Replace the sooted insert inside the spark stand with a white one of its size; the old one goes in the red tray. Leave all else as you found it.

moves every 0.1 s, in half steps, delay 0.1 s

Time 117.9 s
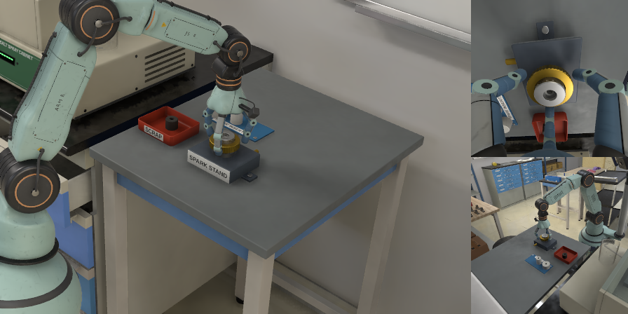C532 R511747660500600500403500478082t500452647i542524647m458525647e437656624

Rt500505500i496497500m504498500
Rt500505500i496497500m504498500
Rt500505500i499500500m504498500
Rt500501500i498499500m502499500
Rt500505499i493496499m506496499
R500500500500504500500t500507498i490494498m509495498
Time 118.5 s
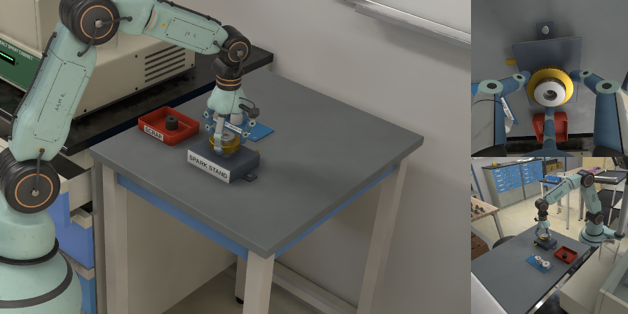C532 R511747660500600500402500478071t500458647i539523647m463522647e437656624

R500500500500526500500
R500500500500554500500
R500500500500578500500
R500500500500594500500
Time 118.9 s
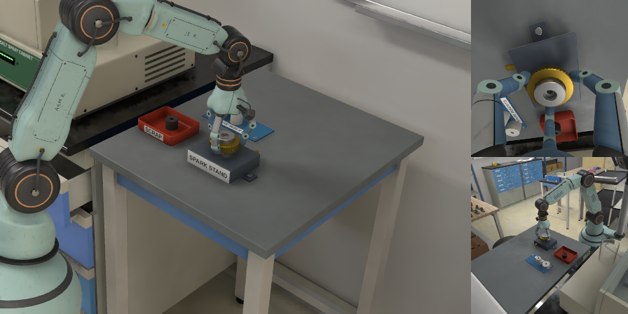C532 R511747660500600500400500498069t500459646i538521647m464521647e437656624

R500500500500602500500
R500498500500602500500
R500498500500604500500
R500500500500604500500
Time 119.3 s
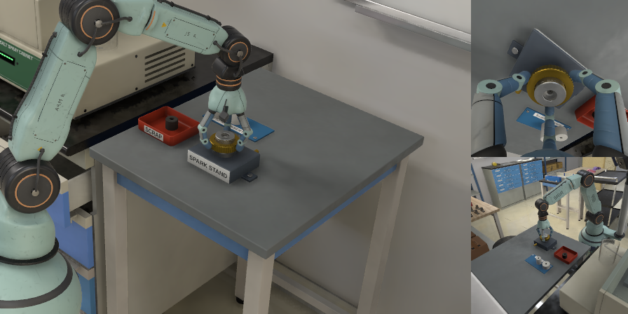C532 R511747659500600500425500566069t500458646i538521646m464521646e437656624

R500500500500602500500
R500500500500602500500
R500500500502602500500
R500500502502604500500
